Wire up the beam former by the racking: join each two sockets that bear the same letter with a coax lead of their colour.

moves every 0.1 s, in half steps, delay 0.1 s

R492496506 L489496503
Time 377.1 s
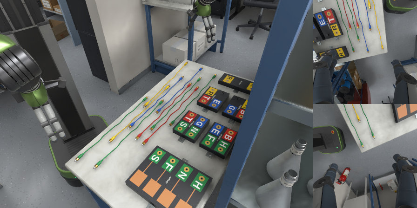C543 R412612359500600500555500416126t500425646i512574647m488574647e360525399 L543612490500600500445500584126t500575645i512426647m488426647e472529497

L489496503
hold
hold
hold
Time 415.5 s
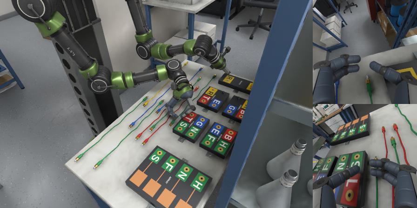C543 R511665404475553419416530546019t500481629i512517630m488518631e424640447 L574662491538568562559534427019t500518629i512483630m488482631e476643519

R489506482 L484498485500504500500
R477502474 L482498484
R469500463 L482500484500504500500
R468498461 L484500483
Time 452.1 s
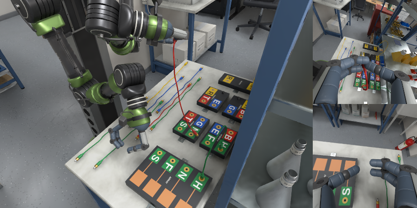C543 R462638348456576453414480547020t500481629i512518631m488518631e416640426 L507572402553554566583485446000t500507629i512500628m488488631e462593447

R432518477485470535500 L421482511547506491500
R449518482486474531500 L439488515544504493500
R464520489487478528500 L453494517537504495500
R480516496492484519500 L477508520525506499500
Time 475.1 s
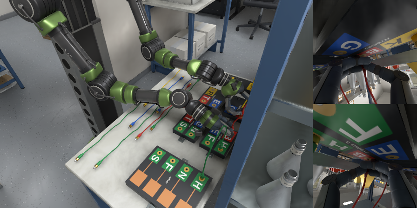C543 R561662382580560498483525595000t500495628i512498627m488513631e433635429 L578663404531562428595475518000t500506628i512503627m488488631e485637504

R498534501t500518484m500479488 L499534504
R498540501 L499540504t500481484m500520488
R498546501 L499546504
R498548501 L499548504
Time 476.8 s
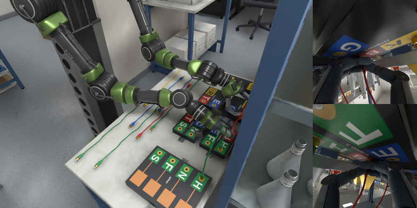C543 R561663382579561498483525595000t500495627i512498626m488513632e432635429 L578663405530563428595475518000t500506627i512504626m488488632e485638504

R495496503t500499500i500501500m500501500 L496496505t500501500i500499500m500499500
R493496502t500498500i500502500m500502500 Lt500502500i500498500m500498500
R494496500t500497499i500503499m500503499 L496496505t500503499i500497499m500497499
R491494501t500496499i500504499m500504499 L496494507t500504499i500496499m500496499
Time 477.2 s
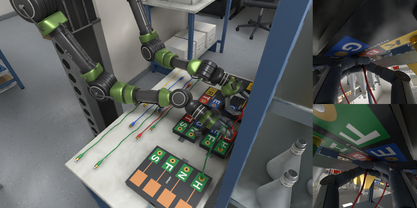C543 R560663382579561498483525595000t500493627i512500627m488515632e432635429 L577663405530563429595475518000t500508628i512502627m488486632e484638505

R484490504t500490501i500515502m500508499 L490488514t500510501i500485501m500491499
R473486506499500502500t500490502i500515503m500504499 L485484523502500501500i500484503m500495499
R461480511498496508500t500492502i500513503m500500499 L477480533509502499500t500507502i500485504m500499500
R454476513494494513500i500507503m500498500 L473476540518504497500m500502500
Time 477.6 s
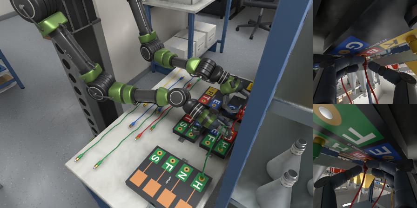C543 R558662383579562498483525595015t500484628i512512628m488520631e430636430 L576661407530564429595475518015t500516628i512489628m488480631e483638506

R447474515490488524500t500498501i500504502m500498500 L467472546529508494500t500502501m500502500
R443472516486484531500 L466470550537510495500
R438470517484482539500 L465470554545512495500
R436472518483480541500 L464472556547514496500i500499500
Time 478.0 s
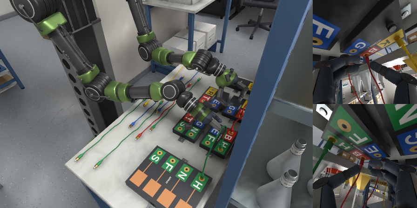C543 R549657385570572499473527592019t500482629i512517631m488518631e426638431 L571657415529573439595470510019t500519629i512483630m488482631e480640509

R434472517483480541500 L463472558549516496500
R434472517483478541500 L463472558549516496500
R434474517483480541500 L465474558549518498500
R434476517483480541500 L465476558549518498500
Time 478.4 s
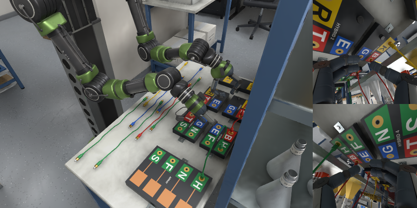C543 R538653388552586498456528586020t500481629i512518631m488518631e425639432 L565653425527587459594468493020t500519629i512482630m488482631e479640510

R434480517483480541500 L469480561546520500500
R434482517483480541500 L469482561546522500500
R434484517483480541500 L470484564546522501500
R432486517483480543500 L470486564546524501500
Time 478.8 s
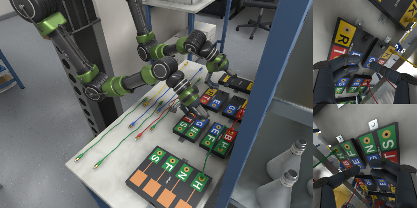C543 R527651390531595494441524577020t500481629i512518631m488518631e425639432 L560650436524595481592472474020t500519629i512482630m488482631e479640509

R432488517483480543500 L470488564544526501500
R430490516483480541500 L470492564544528501500
R430494516483480541500 L471494566544528501500
R431496514483480541500 L471498566542528500500
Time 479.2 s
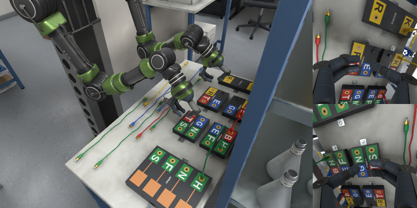C543 R515649393509599486428516567020t500481629i512518631m488518631e425639433 L555649447522598502587481454020t500519629i512482630m488482631e478641510

R431500514483480541500 L471502566542530500500
R431504514483482541500 L473506567540532500500
R431510514483482541500 L476508566540532498500
R433512515483482543500 L476514566540532498500
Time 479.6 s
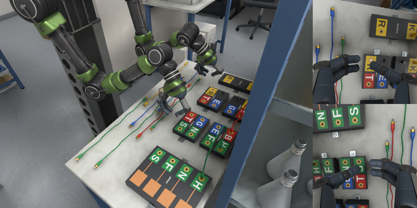C543 R503649395489597477418504558020t500481629i512518631m488518631e423639435 L551649458524595520577494437020t500519629i512482630m488482631e476642513

R433518515483480543500 L476518566539532497500
R435526514483480541500 L476526564539534497500
R440536513483480541500 L479534561539534497500
R445544510483480541500 L482542553539534497500
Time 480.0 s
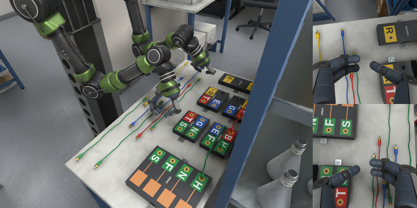C543 R492652396470589465413490548020t500481629i512518631m488518631e419641438 L548652469531588536564508424020t500519629i512482630m488482631e470643519

R458548508483480541500 L485546541537534497500
R469548505483482541500 L489548530535534496500
R482542505485484535500 L492544519531530495500
R491536503487486529500 L495536511526526496500
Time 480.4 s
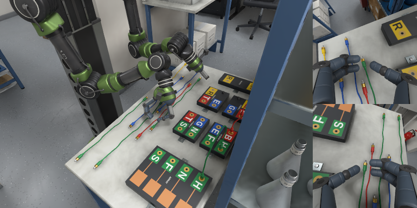C543 R485660397455576453413473541020t500481629i512518631m488518631e415642440 L546660476541579546549524416020t500519629i512482630m488482631e464645526

R495522503492490519500 L496522505518516497500
hold
hold
hold
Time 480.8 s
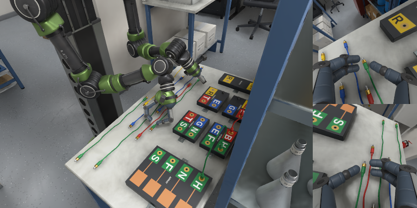C543 R484663398450568447414466537020t500481629i512518631m488518631e414642441 L545663477546573550541532415020t500519629i512482630m488482631e462645529

R495510503 L498508501
R493520502t500503499i500498499m500498499 L496518505t500497499i500502499m500503499
R493530504500502500500t500501500i500498500m500498500 L498528508t500498500i500502500m500502500
R493532502t500503499i500497499m500497499 L498532506t500496498i500503499m500503498
R495530503t500500501i500499500m500499500 L497532503500502500500t500500501i500500501m500501500
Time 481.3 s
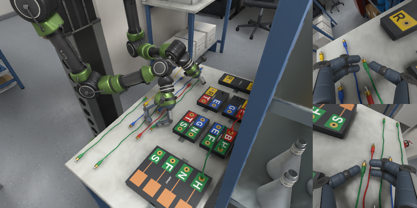C543 R484666398450568447414466537017t500483629i512517630m488517630e413643441 L545666477546573550541532415017t500517629i512483630m488483631e461645530

R498528501 L498528501i500500501
R498522501 L498522501t500501501
R498516499 L498516501
R498512501 L498512501
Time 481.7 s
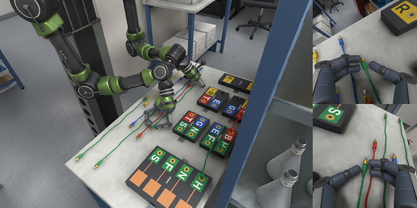C543 R484671398449568447414466538015t500484629i512516630m488516630e412643442 L545671478547573550541532414015t500516629i512484631m488484630e460645531

R498510501
Rt500497502 Lt500503502
Lt500504503
Rt500496503
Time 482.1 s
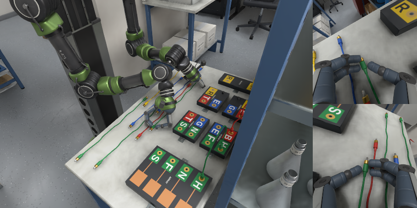C543 R484671398450568447414467538013t500486628i512516630m488516630e412643441 L545671478547573549541532414013t500514627i512484631m488484630e460645531

Rt500495503m500499501 Lt500505504
Rt500502502i500496500m500496500 Lt500498503i500505500m500505500
Rt500503502 Lt500498502
Ri500495500m500495500 Lt500497502i500506500m500505500
Rt500503501i500495500m500499500 Lt500496501i500506499m500505500
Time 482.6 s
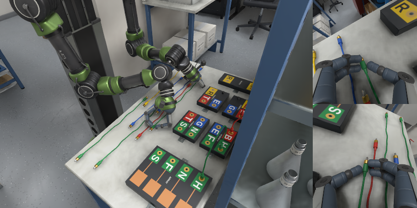C543 R484671398450568447414466538010t500488628i512513630m488516631e412643441 L545671478547573549541532414009t500512628i512487631m488485630e460645531

Rt500504501i500495500 Lt500496501i500506499m500505500
Ri500495500 Lt500501500i500505499m500500501
Rt500504500i500495500 Lt500500499i500500499m500501500
Rt500499500i500495500m500500501 Lt500492495i500504497m500507497
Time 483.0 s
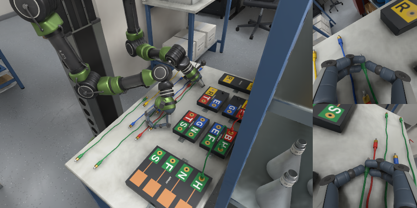C543 R484671398450568447414466538003t500492629i512508630m488516630e412643441 L545671478547573550540532414002t500509629i512493630m488486630e460645531

Ri500495500 Lt500485489i500510493m500513493
Ri500495500 Lt500481485i500514491m500518491
Rt500504498i500498498m500497499 Lt500486489i500511493m500518490
Rt500513492i500493494m500491496 Lt500487491m500520490
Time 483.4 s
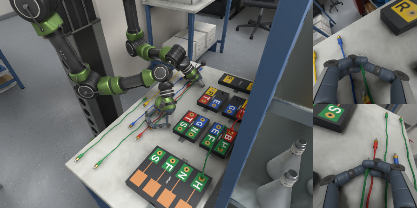C543 R484671398449568447414465538000t500492629i512503631m488516630e412643441 L545671478547573550540532414000t500504625i512498626m488485630e460645531

Rt500519485i500488490m500485492
Rt500518484i500487490m500483491 Li500508495
R499500504t500516486 L496500499m500520489
R500492506t500516487i500489492 L493490496
